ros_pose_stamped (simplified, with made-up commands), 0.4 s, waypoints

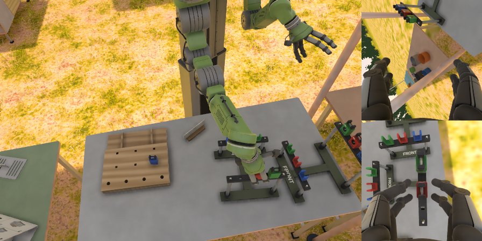R 610 -311 273, 19 31 -93, 84 -54 -1, 41, tips 19 -28 147, 18 28 147, -18 29 147, -18 -29 147. L 407 195 413, 73 26 -63, -66 3 -75, 126, tips 18 74 147, 18 -74 147, -18 -74 147, -18 74 147. Base. Camera 784 -699 1139, -51 28 -81, 58 81 -9
right_pose: {position: {x: 0.6101, y: -0.3106, z: 0.2735}, orientation: {x: -0.862, y: -0.471, z: -0.160, w: 0.095}}
right_gripper: {position: 0.0409}
right_thumb: {thumb_x: 0.0188, thumb_y: -0.0284, thumb_z: 0.1469}
right_index: {index_x: 0.0184, index_y: 0.0284, index_z: 0.1468}
right_middle: {middle_x: -0.0184, middle_y: 0.0287, middle_z: 0.1469}
right_ring: {ring_x: -0.0184, ring_y: -0.0289, ring_z: 0.1466}
left_pose: {position: {x: 0.4072, y: 0.1947, z: 0.4129}, orientation: {x: -0.665, y: 0.611, z: -0.202, w: 0.380}}
left_gripper: {position: 0.1261}
left_thumb: {thumb_x: 0.0184, thumb_y: 0.0740, thumb_z: 0.1466}
left_index: {index_x: 0.0184, index_y: -0.0741, index_z: 0.1465}
left_middle: {middle_x: -0.0184, middle_y: -0.0741, middle_z: 0.1465}
left_ring: {ring_x: -0.0184, ring_y: 0.0741, ring_z: 0.1465}
base: {forward: 0.0000, left: 0.0000, turn_left: 0.000}

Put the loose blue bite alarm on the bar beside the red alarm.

right_pose: {position: {x: 0.5919, y: -0.3269, z: 0.3113}, orientation: {x: -0.862, y: -0.471, z: -0.160, w: 0.095}}
right_gripper: {position: 0.0407}
right_thumb: {thumb_x: 0.0188, thumb_y: -0.0283, thumb_z: 0.1470}
right_index: {index_x: 0.0184, index_y: 0.0281, index_z: 0.1470}
right_middle: {middle_x: -0.0184, middle_y: 0.0285, middle_z: 0.1470}
right_ring: {ring_x: -0.0184, ring_y: -0.0290, ring_z: 0.1465}
left_pose: {position: {x: 0.4071, y: 0.1949, z: 0.4127}, orientation: {x: -0.665, y: 0.610, z: -0.203, w: 0.380}}
base: {forward: 0.0001, left: -0.0001, turn_left: 0.000}
